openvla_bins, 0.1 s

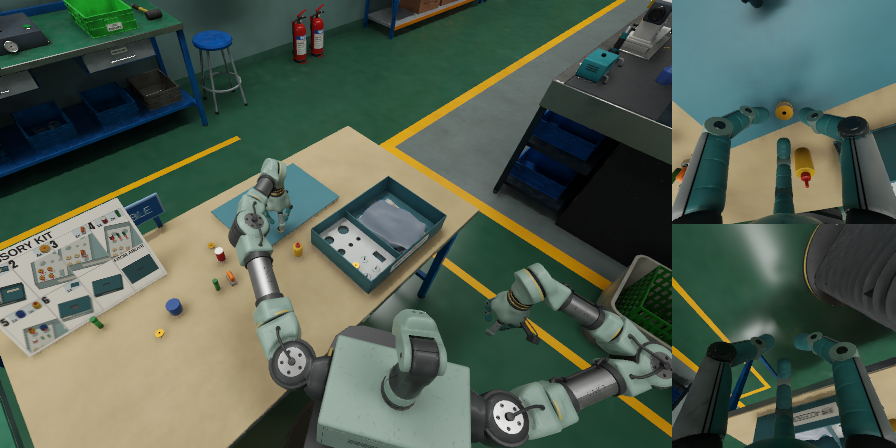R 451 288 982, -5 64 77, -97 -22 11, 27, tips 0 -21 146, 19 11 147, -19 11 147. L -212 -8 1299, -3 69 72, 66 -53 54, 40, tips 0 28 147, 24 -14 147, -24 -14 147. Base. Camera 1062, 5 -64 -77

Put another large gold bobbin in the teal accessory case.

128 128 128 128 128 128 48 128 128 128 128 128 128 128 128 128 128 131 131 128 128 128 71 128 128 128 128 128 128 128 128 128 128 128 128
